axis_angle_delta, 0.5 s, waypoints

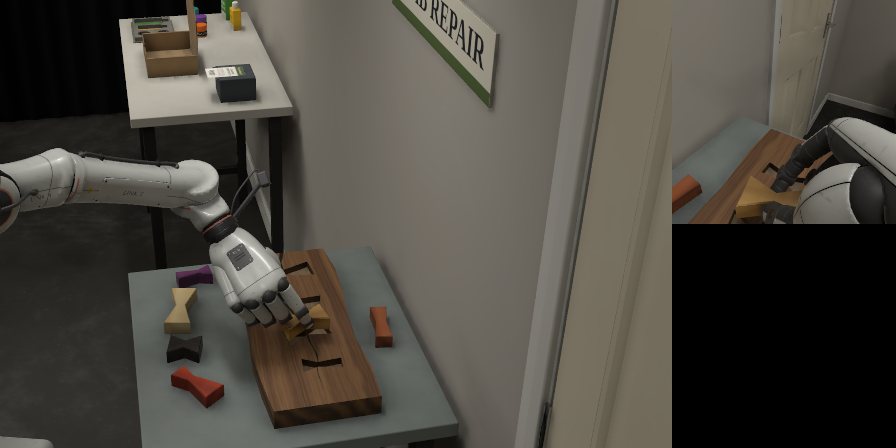R 578 379 88, 42 20 -88, 44 -90 0, 0, tips 31 62 175, 32 92 177, 8 57 91, -14 54 83, -30 53 77. Base. Camera 753 -1006 1090, -7 86 -50, 100 8 1

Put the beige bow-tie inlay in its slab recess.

position: 0.0 2.5 -2.4; rotation: -0.01 -0.76 0.65 2.3; thumb: 0.2 2.0 -0.9; index: -0.2 -1.8 -0.6; middle: 0.0 0.0 0.0; ring: 0.0 -0.1 0.0; little: 0.1 0.0 0.0
